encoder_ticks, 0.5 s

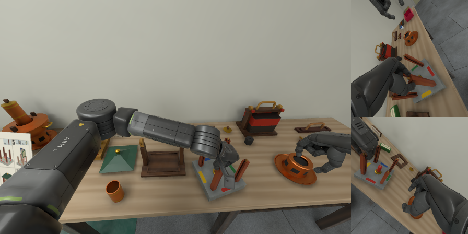R joints 80 85 -67 120 89 -66 11, 401 -338 303, -1 -1 -100, 91 42 -1, 25, tips 15 19 124, 15 75 125, 6 43 74, -10 40 66, -21 39 59. L joints 89 15 -95 110 55 -61 40, 396 -96 206, 15 8 -98, -49 87 0, 7, tips 15 -31 124, 15 -61 125, 7 -45 63, -11 -42 56, -22 -42 51. Torso joints 355. Base. Camera 80 14 661, 78 16 -61, 20 -98 0
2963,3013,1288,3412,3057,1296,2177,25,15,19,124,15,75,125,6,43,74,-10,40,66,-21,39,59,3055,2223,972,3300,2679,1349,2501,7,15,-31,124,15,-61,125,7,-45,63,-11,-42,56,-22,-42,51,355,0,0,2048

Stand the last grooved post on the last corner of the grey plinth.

2963,3012,1288,3411,3057,1296,2176,25,15,19,124,15,75,125,6,44,74,-10,40,66,-21,40,59,3037,2237,960,3307,2656,1359,2502,0,21,-75,100,25,-19,99,7,-45,64,-11,-42,56,-21,-42,52,355,0,0,2048
